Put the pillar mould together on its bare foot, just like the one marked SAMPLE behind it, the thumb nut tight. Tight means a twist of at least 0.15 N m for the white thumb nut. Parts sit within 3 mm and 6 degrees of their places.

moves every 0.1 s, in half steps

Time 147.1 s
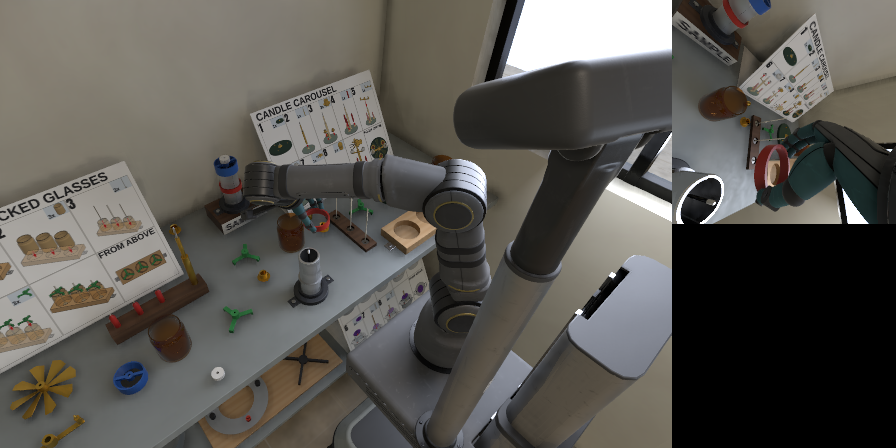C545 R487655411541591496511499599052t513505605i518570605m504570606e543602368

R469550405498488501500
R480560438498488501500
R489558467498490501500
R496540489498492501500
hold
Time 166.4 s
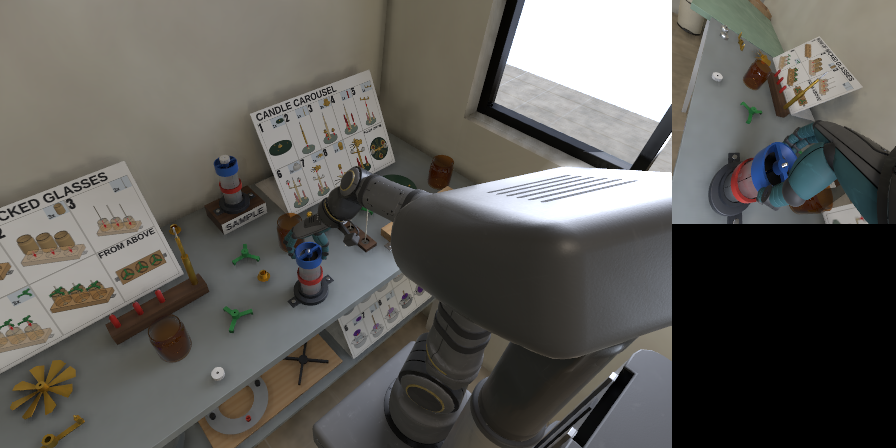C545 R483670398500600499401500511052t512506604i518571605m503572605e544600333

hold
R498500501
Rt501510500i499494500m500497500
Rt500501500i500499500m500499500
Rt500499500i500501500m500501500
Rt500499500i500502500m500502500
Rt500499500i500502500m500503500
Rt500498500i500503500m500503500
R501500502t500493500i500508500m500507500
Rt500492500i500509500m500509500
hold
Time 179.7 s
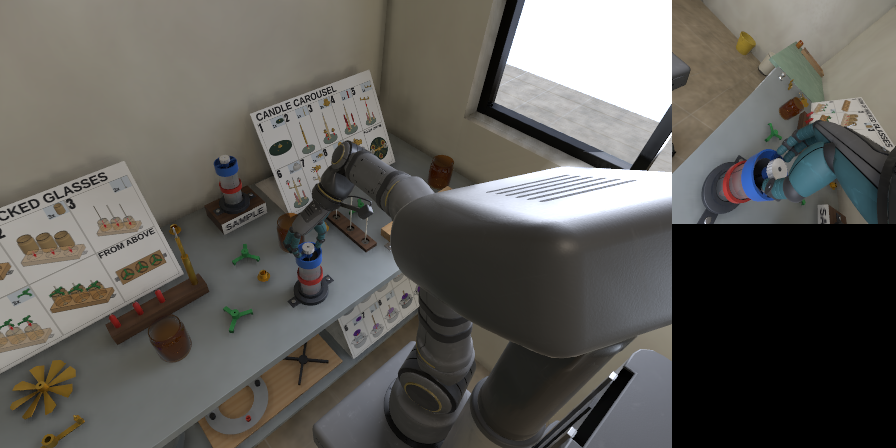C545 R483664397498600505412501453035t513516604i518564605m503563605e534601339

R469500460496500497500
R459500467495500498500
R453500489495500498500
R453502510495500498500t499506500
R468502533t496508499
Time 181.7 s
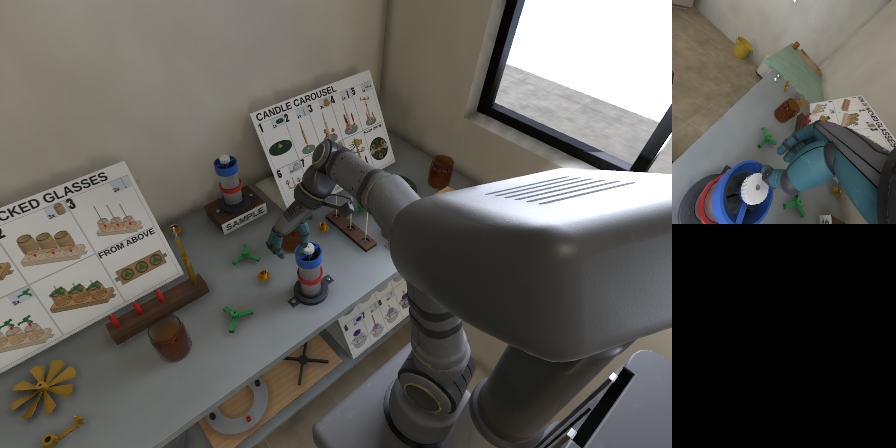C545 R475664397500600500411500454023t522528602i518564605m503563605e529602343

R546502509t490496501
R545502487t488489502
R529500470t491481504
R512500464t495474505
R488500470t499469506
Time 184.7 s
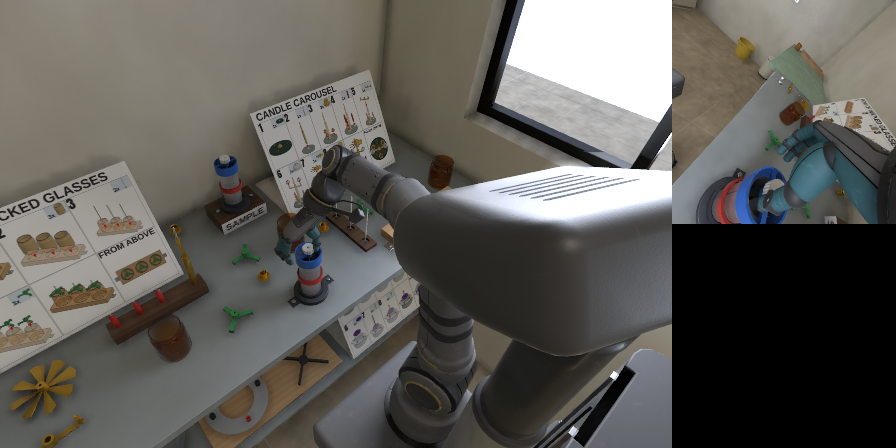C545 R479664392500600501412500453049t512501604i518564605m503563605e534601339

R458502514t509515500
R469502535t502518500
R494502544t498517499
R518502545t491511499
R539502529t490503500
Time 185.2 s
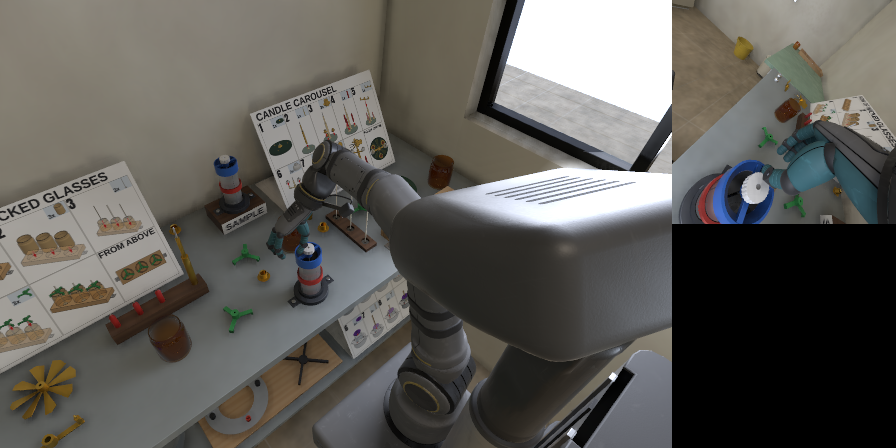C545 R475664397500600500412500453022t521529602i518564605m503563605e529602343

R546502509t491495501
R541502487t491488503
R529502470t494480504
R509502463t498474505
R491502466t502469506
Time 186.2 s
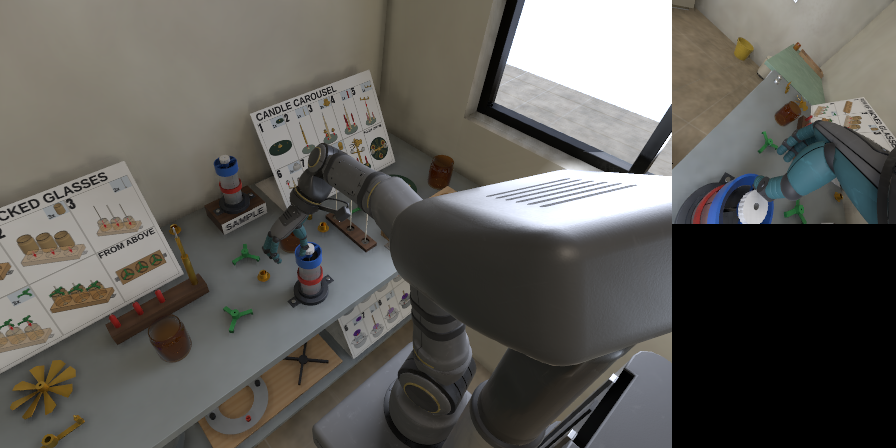C545 R473664394500600500412500453037t523513604i518564605m503563605e530602342

R530494554
R554492537t491481500
R569490517t489476500
R558492498t494478499
Rt498504500
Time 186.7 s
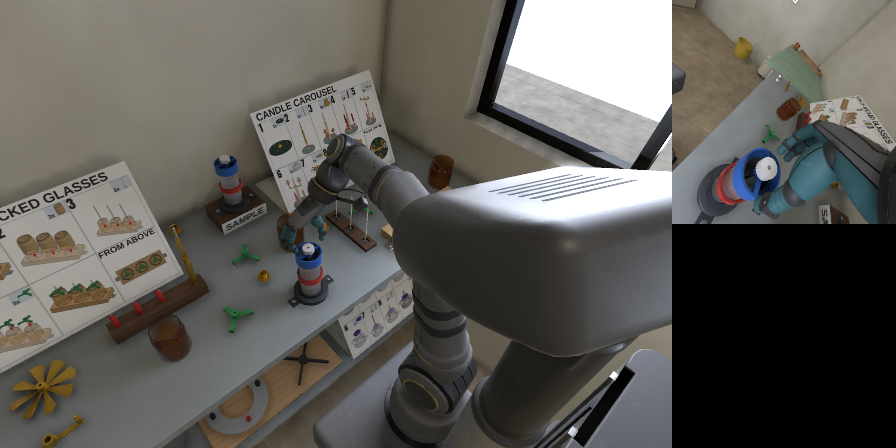C545 R482662399500600500411500453053t510498604i518564605m503563605e531602343

Rt501515501
Rt503516501
Rt502511500
R501500502
hold
R503506501
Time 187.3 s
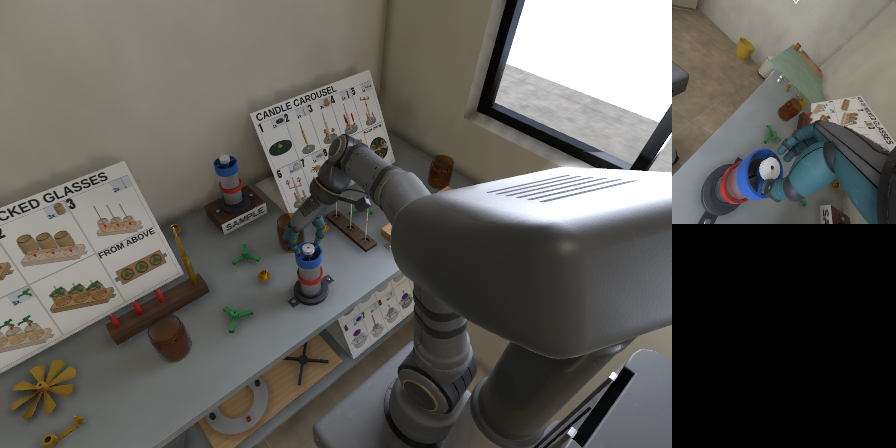C545 R482662399500600500412500453035t513515605i518564605m503563605e532602342

R504512498
R500514484
R491510466
R477504458
R466500462
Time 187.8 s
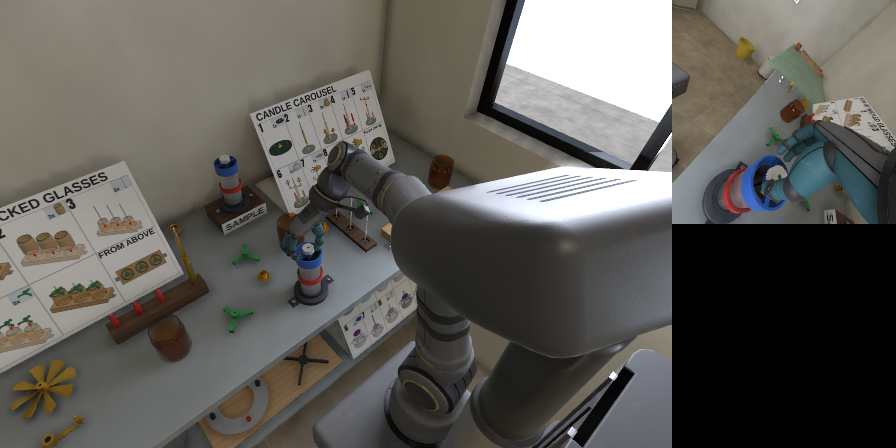C545 R482664395500600500412500453037t513513605i518564605m503563605e534601340

R457500480
R453500501t499505499
R460500522t497507499
R469498540t494507499
R493496549t491504500e462512527
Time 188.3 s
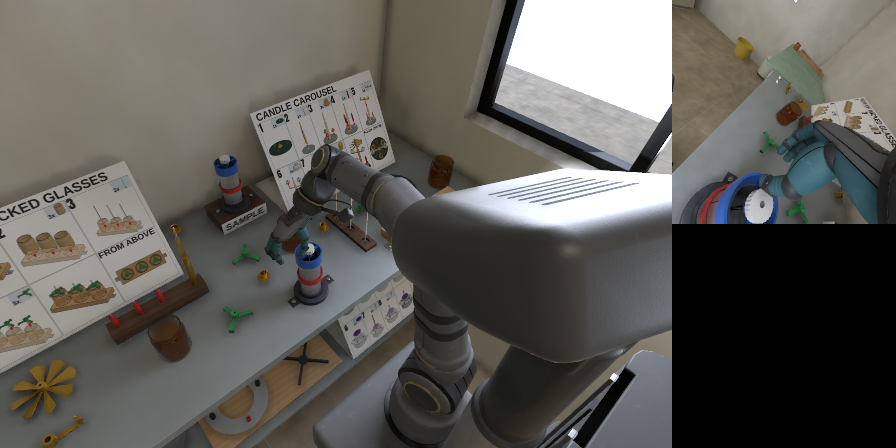C545 R474664394500600500412500453032t516518604i518564605m503563605e531602342

R520492549t493500500
R541488530t499498500
R557488508500500500500t501497500
R551492497
R533494493t501498500
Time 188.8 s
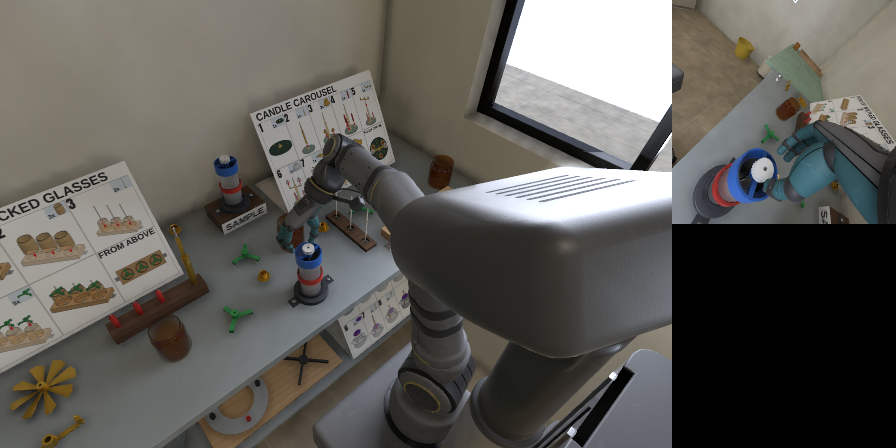C545 R481663399500600500412500453034t512516604i518564605m503563605e530602343

hold
hold
hold
R503510501
R505518497t501502500i500497500m500497500
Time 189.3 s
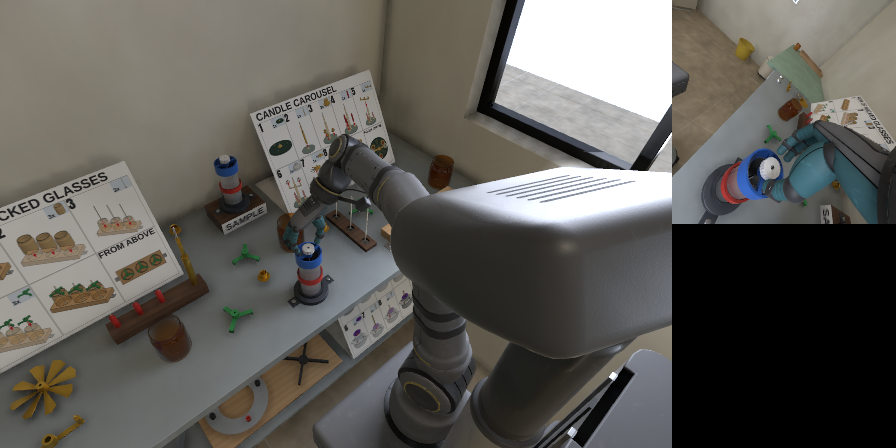C545 R483663399500600500412500453035t512515604i518563605m503563605e531602342

Rt501505500i500494500m500495500
R504510498m500495500
Ri500494500m500495500
Rt500503500i500494500m500495500
Rt500503500i500494500m500495500
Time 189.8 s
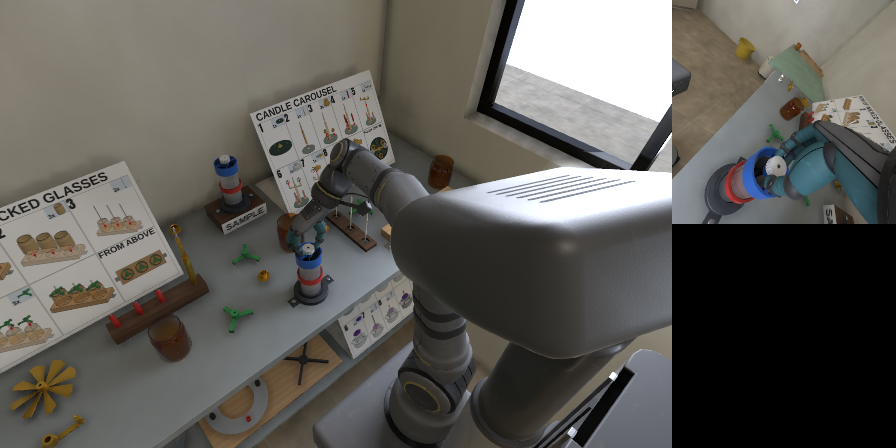C545 R483665398500600500412500453022t513521604i518556606m503555605e532602342

Rt500503500i500499500m500495500
Rt500504500m500495500
Rt500504499i500494498m500499499
Rt501512497i499488497m500496498
R501500502500502500500t501516495i499486495m500495497
R501500502500516500500i499487496
R500500504500530500500t501517495i499486496m501493498
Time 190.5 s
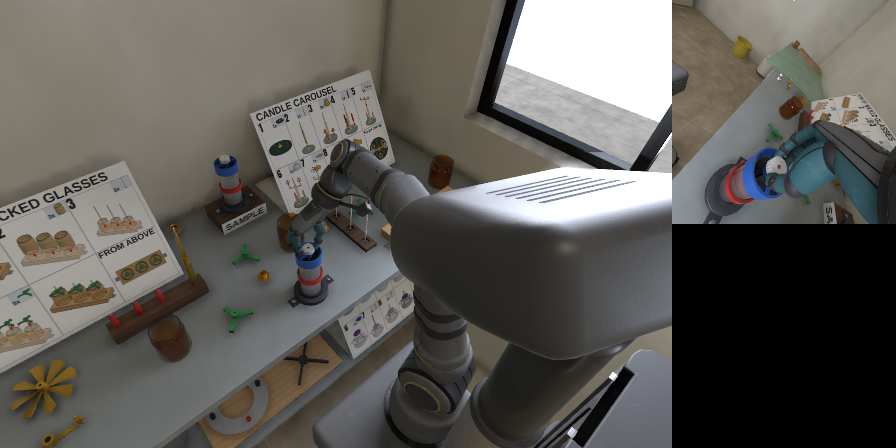C545 R483665398500600500410500457017t513523604i518553605m503553605e532602342

R500498504500542500500t501519494i499484495m501493498
R500498504500548500500t502521493i499483494m501492497
R500500504500550500500t502523492i499482493
R500500504500550500500
R502500504500550500500
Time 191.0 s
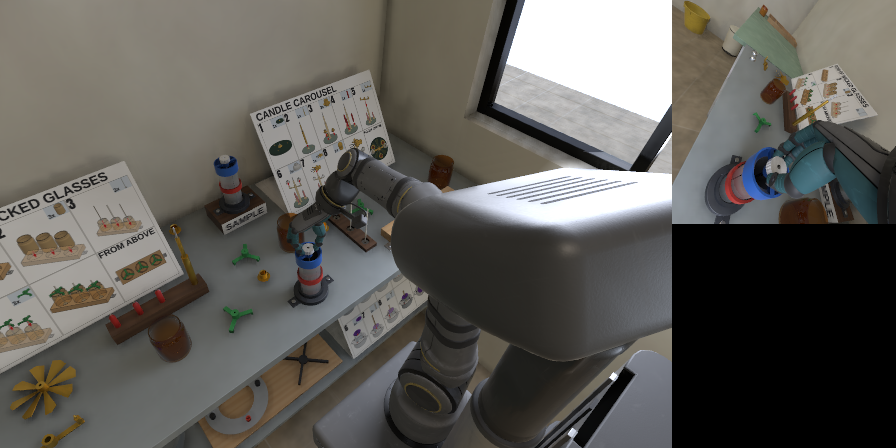C545 R483665398500600500401500488016t512524604i519552606m504552605e539600336

R502500504500550500500t504522491
R500500504502552499500
R500498504502552499500
R500498504503552501500
R500498504501550502500
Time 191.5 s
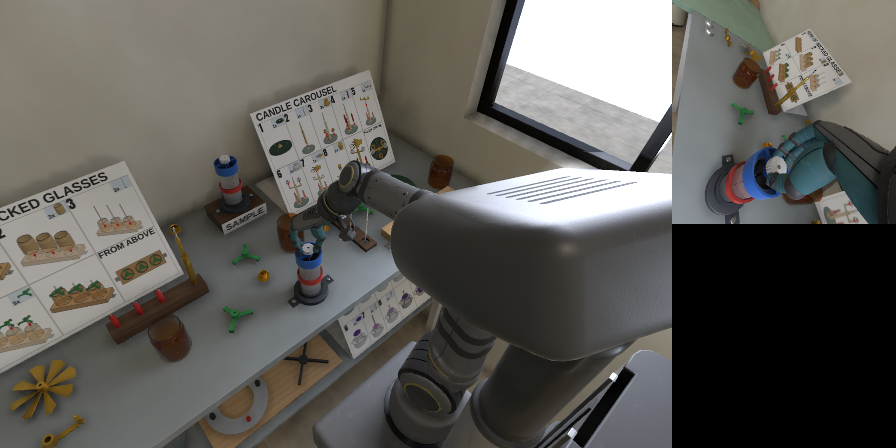C545 R483665398501600500402501520016t512524604i519552606m504552605e546600330

R502498504501550502500
R502498504500550500500
R502498504500550500500
R502498504500550500500
R502498504502550499500
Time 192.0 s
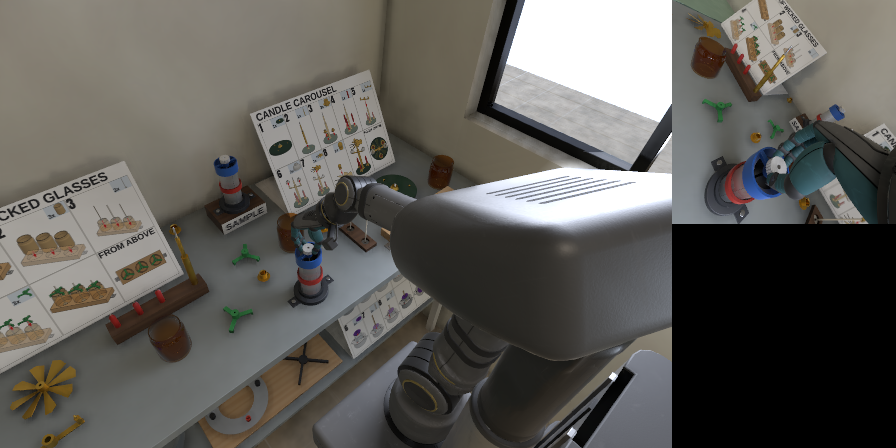C545 R483665398500600499416500555016t512524604i519552606m504552605e550601325

R502500504502550499500t505522492
R502498504502552499500
R502498504500552500500
R502498504500552500500
R502500504500550500500
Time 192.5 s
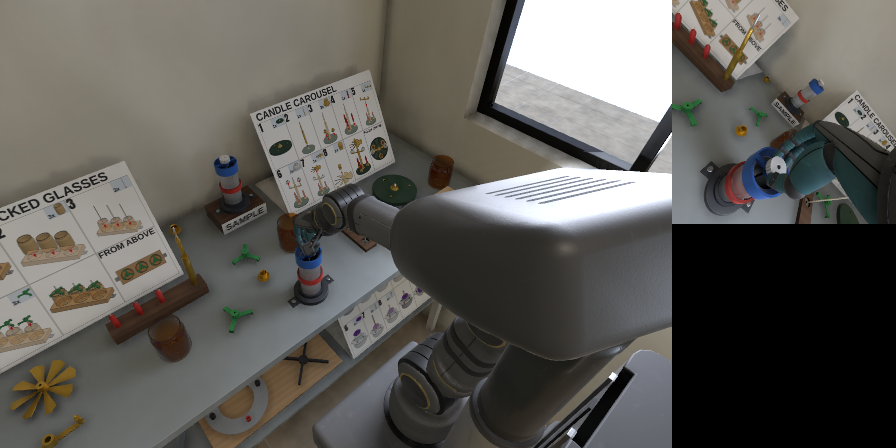C545 R483665398500600500438500578016t512524604i519552606m504552605e548601319

R502500504500550500500
R502498504500550500500
R503498505500550500500t507523492
R503498505500552500500
R502498504500552500500
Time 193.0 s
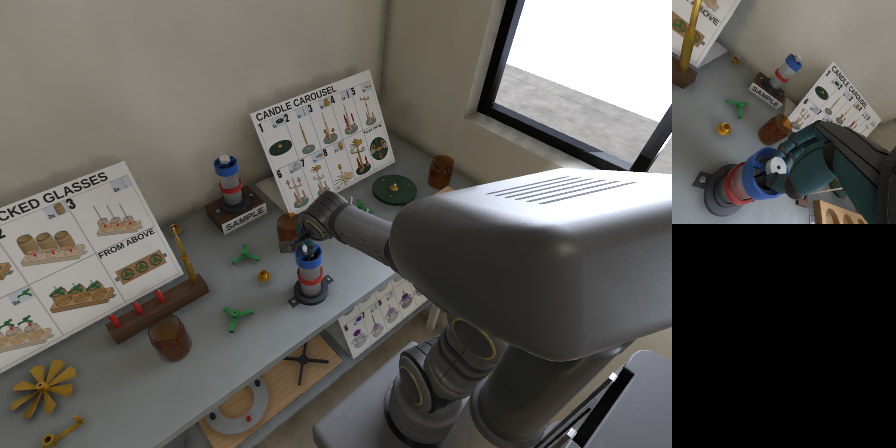C545 R483665398500600500471500596016t512523604i520552606m504552605e544601317

R504498503499550498500
R504498503499540498500
R504498503500530500500
R504498503500522500500
R504498503500520500500
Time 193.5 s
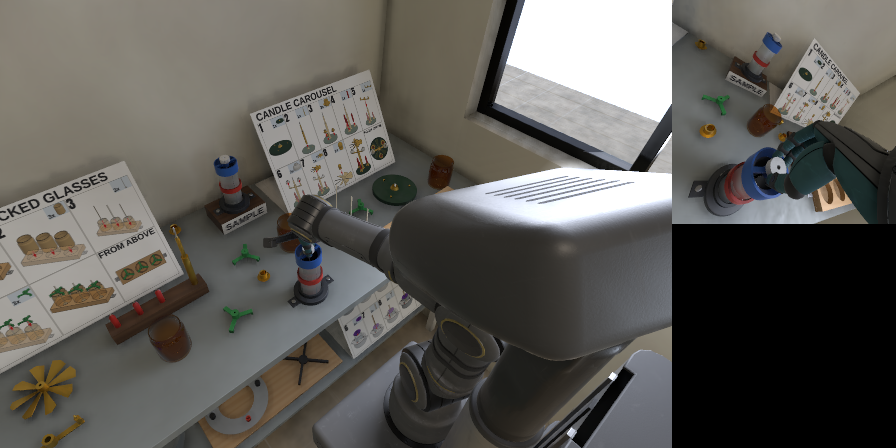C545 R483665398500600500493500600016t512523604i520552606m504552605e541601317

R504498503500518500500t508524491
R504498503500518500500
R504498503499518498500
R502498504499518498500
R501498502499518498500t510524491i497482492
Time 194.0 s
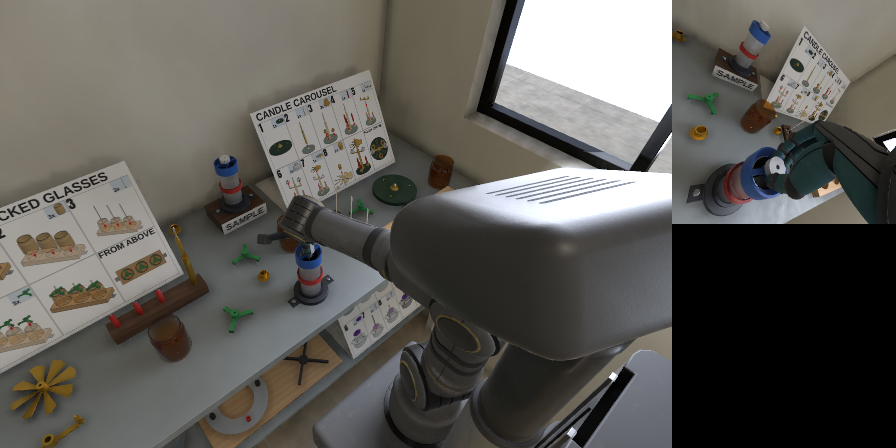C545 R483665399500600500506500600015t511523604i520552606m504551604e539601319

R501498502500518500500
R501498502500516500500
R501498502500516500500
R501498502500518500500i499483493m500495498
R501498502500518500500
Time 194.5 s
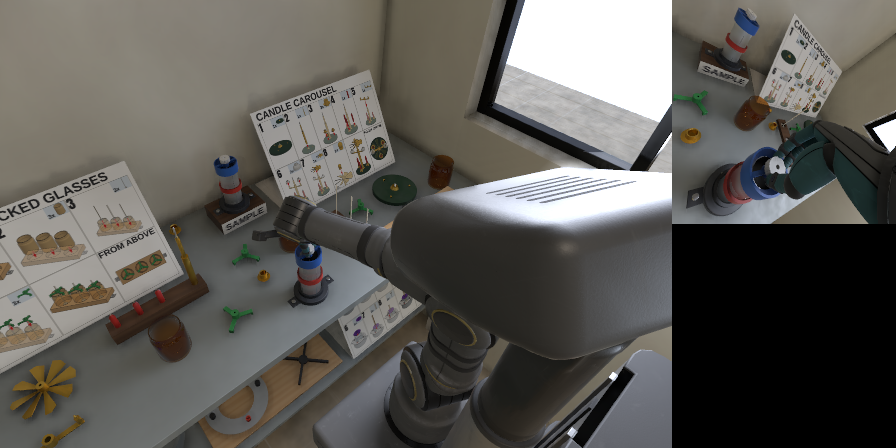C545 R484665399500600500518500598015t512523604i519552606m504550604e538601321

R501498502500518500500
R499498503500518500500
R499500503500518500500
R499500503500518500500t511525490i497482492
R499498503500528500500
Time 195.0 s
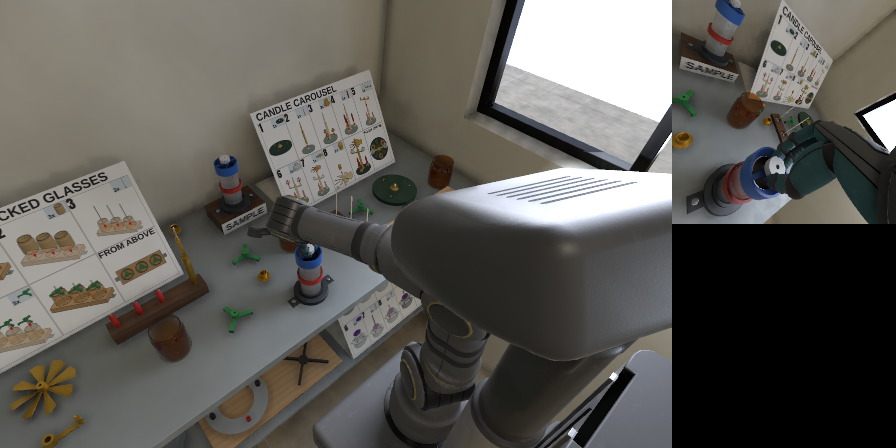C545 R484665398500600500530500595015t511523604i521551605m504550604e537600323

R499498503500538500500
R499498503500546500500
R499498503500548500500t513524490
R499498503500540500500
R499498503500532500500
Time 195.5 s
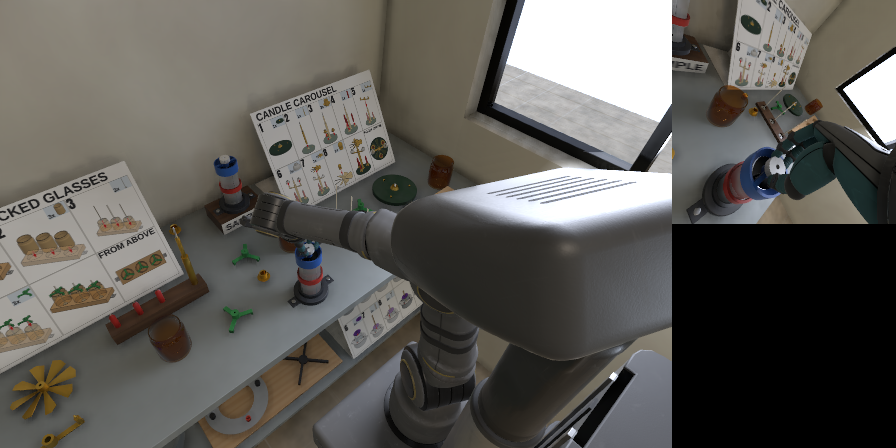C545 R484665398500600500555500583015t510523604i521551605m504551605e534600331

R501500502500496500500
hold
hold
R499500503
hold
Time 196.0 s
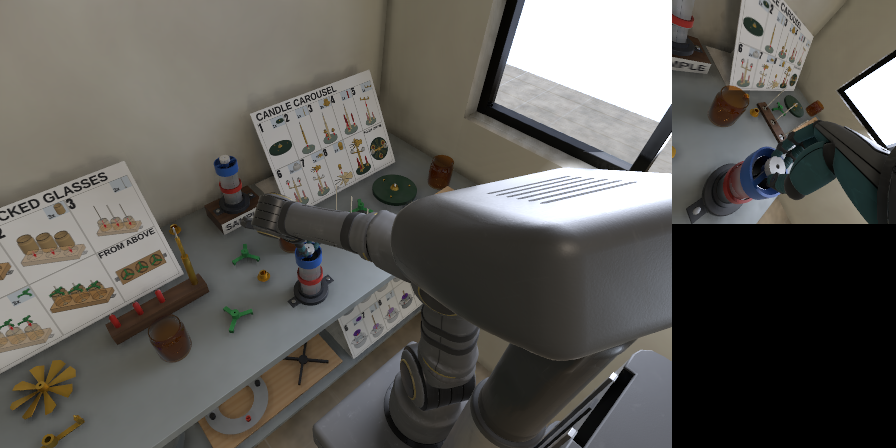C545 R484665398500600500551500586015t511523604i521551605m504551605e535600330

R499500503500502500500
R499500503500514500500
R499500503500528500500
R499500503500538500500
R499500503500542500500
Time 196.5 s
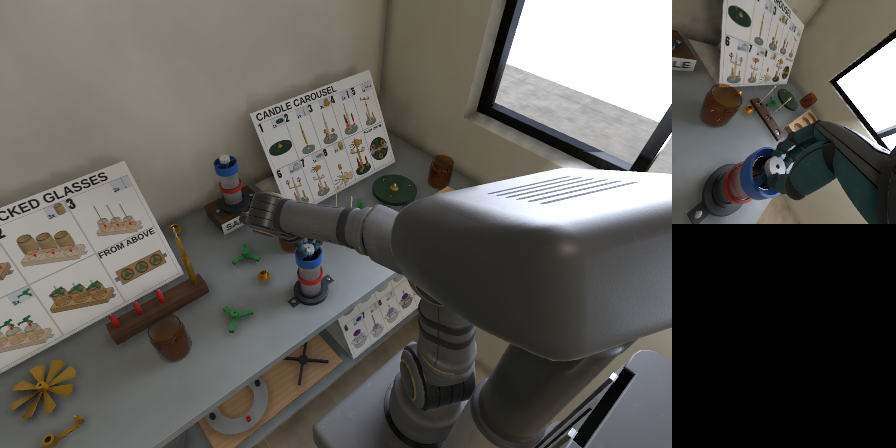C545 R484665398500600500563500578014t510524604i521551605m504551605e534600334

R499500503500544500500
R499500503500546500500
R499500503500546500500
R501500502500544500500
R499500503500532500500
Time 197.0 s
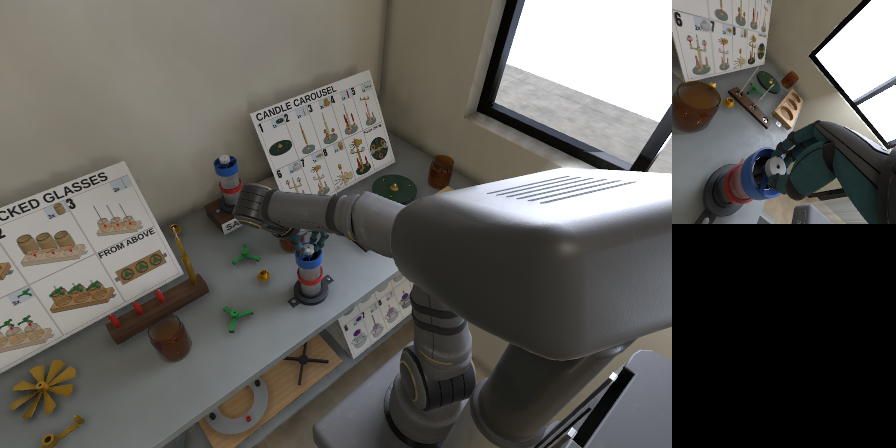C545 R484665398500600500582500557014t509524603i522550605m504552605e530602343

hold
hold
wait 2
Rt512518494i495485494m500495498
Rt505506499i498495499m500498500
Rt500499500i501500500m500501500
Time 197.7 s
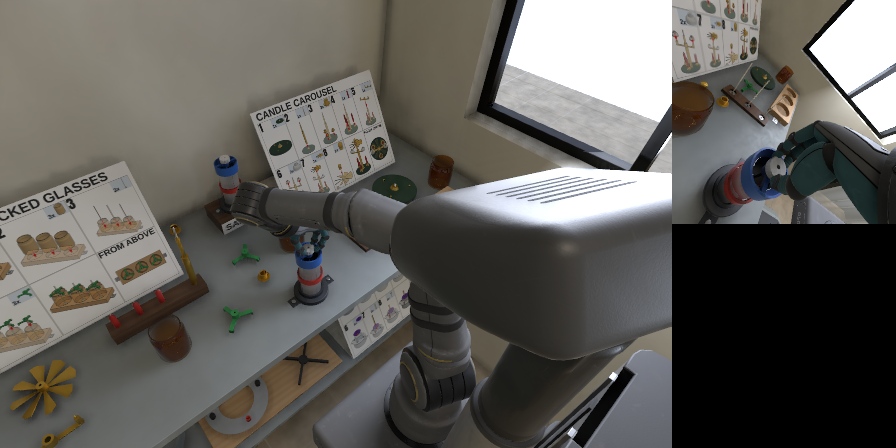C545 R484665398500600500585500552015t506524603i520551605m503552605e530603345

Rt501499500i501501500m500501500
R500500500t502498500i501502500m500502500
Rt502498500i501503500m500502500
Rt503495501i501508500m500506500
Rt505489501i499513500m500511500
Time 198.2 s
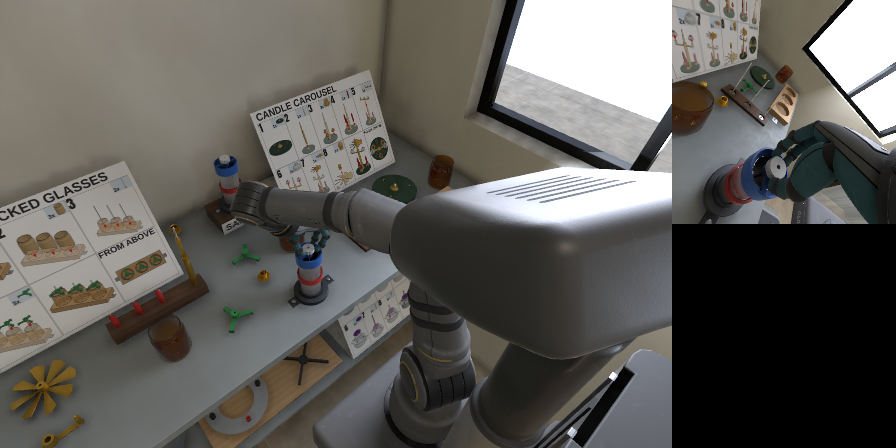C545 R484665398500600500585500552021t507521603i522554606m503555605e530603345

Rt505491501i497511500m500511500
Rt503495500m500507500
Rt502499500i497502500
hold
R501496502
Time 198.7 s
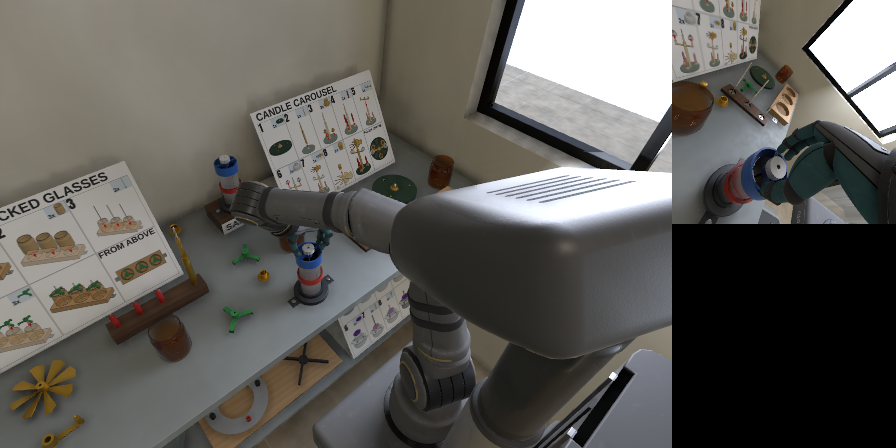C545 R484665398500600500586500552041t512512604i518566606m503566605e530603345

R501476502
R503452501t500498500i500503500m500502500
R508426493t500492500i500508500m500508500
R517412482t500490500i500510500m500510500
R532408462
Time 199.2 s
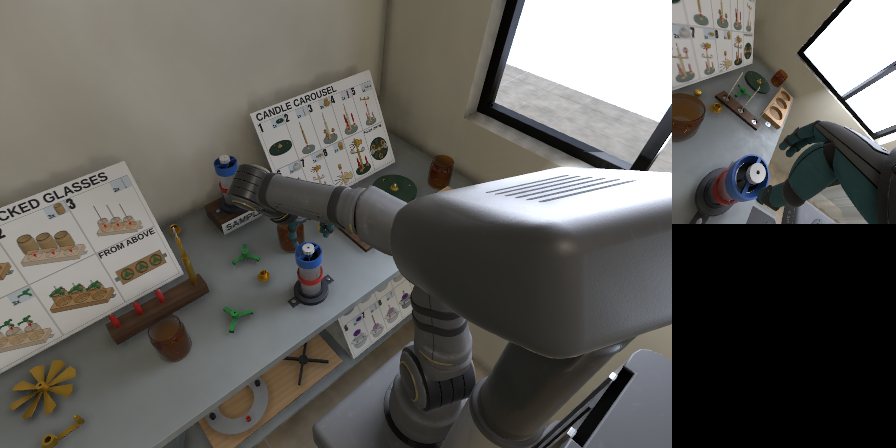C545 R485653397500600500585500552057t512505604i518574606m503574605e531602342

R545416448
R547436445497502499500
R542456452
R526476468
R514488483
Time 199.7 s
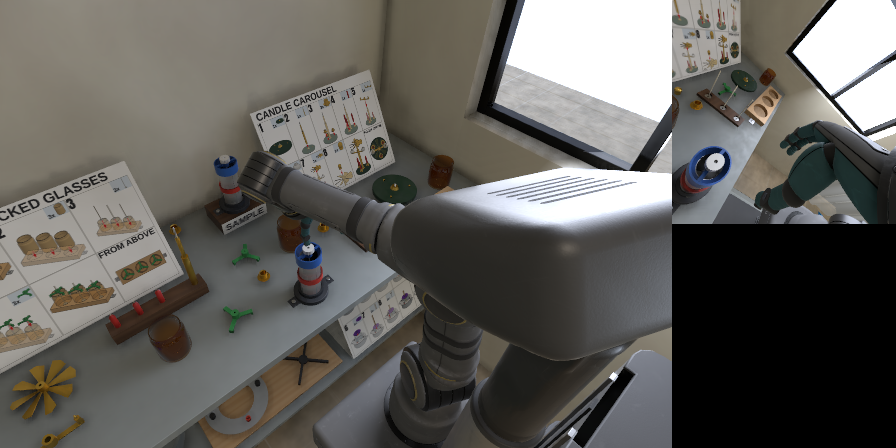C545 R493643387500600499586500551061t512502604i518576606m503576605e536600327

R504496495500500500500
R503498501
hold
hold
hold
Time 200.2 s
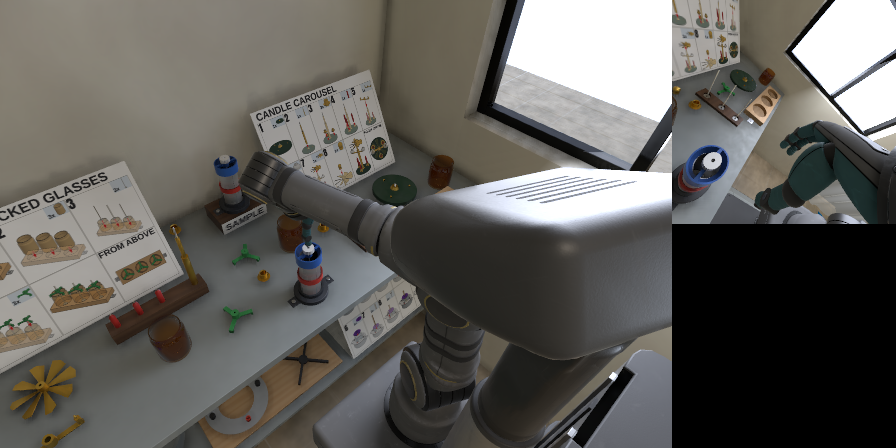C545 R493642387500600500586500552061t512502604i518576606m503576605e536600326

hold
hold
hold
hold
hold
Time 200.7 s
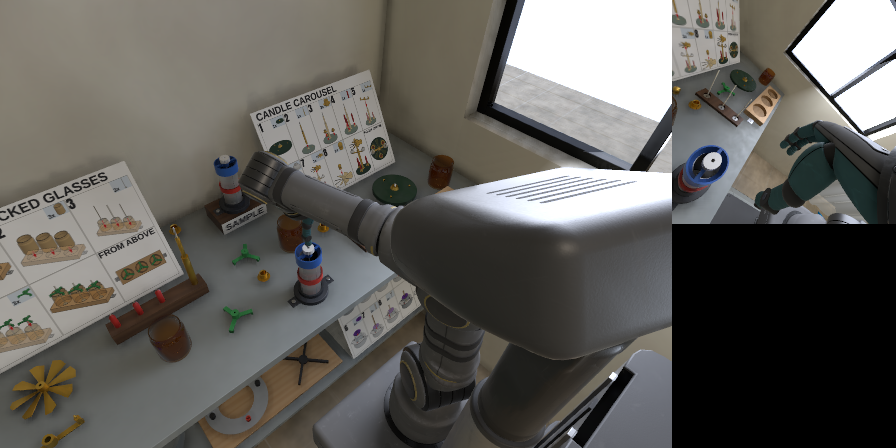C545 R493642387500600500586500552061t512502604i518576606m503576605e536600326

done
